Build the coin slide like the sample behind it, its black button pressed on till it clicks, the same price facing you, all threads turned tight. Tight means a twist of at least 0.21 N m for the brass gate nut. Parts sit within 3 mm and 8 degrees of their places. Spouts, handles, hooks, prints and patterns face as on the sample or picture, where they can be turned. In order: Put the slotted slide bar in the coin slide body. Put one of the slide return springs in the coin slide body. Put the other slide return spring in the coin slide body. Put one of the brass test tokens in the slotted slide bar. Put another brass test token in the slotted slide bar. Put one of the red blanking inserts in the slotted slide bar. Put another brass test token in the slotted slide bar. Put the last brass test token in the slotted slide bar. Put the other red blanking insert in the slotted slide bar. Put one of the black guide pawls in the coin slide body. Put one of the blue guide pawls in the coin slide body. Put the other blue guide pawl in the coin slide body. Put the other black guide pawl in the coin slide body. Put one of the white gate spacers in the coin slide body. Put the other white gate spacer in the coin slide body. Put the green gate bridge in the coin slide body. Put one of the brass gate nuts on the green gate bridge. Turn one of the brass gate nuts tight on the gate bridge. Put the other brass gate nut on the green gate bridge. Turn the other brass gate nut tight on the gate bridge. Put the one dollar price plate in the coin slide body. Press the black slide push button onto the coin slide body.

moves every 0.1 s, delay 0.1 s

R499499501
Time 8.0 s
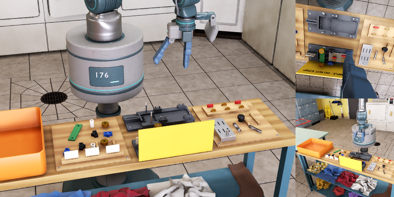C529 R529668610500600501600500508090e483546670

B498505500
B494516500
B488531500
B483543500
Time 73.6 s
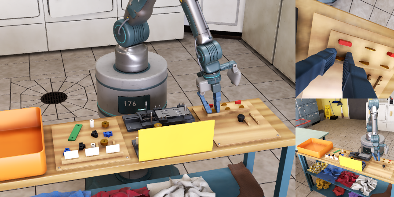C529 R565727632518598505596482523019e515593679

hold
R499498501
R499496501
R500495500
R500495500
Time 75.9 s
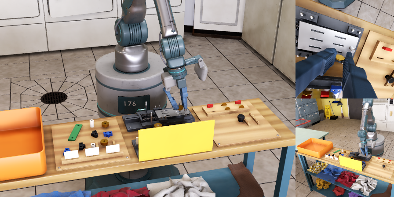C529 R531718623518598505596481522019e497586681

hold
hold
hold
R500500501
R500502501
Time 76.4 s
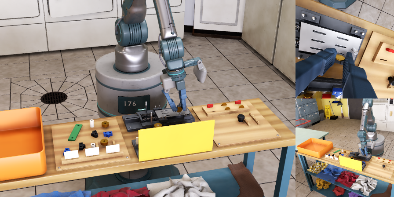C529 R531719623518598505596482523019e497586681

R499503501
R499504501
R500504501
R500504501501500500500
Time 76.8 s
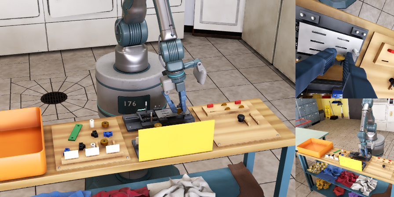C529 R531721623518598505596482523019e497587680

R499503501
R499503501500500500500
R500502501
hold
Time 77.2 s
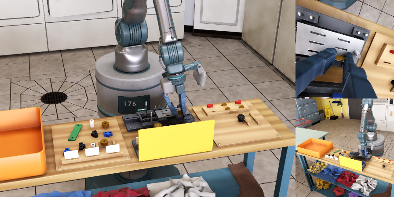C529 R531723623517598506596482523019e498588678

hold
hold
R499499501500500500510
R499499501500500500506
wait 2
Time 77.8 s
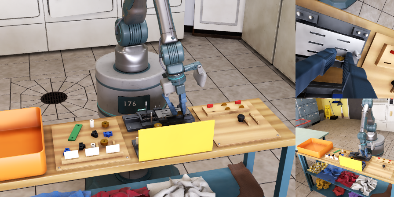C529 R531723623517598506596482523024e498588678

hold
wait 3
R500497501
R500494501
R500486501
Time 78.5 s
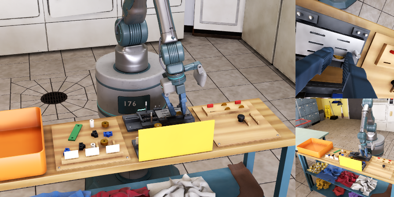C529 R531723623517598506596482523025e498588678

R504479501
R522478505
R542481510
R556488513
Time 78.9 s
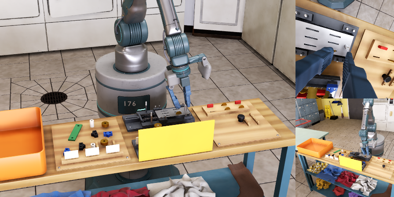C529 R537715625517598505596482523025e498586683

R561495513
R561499513
R559501514499500499500
R551503512
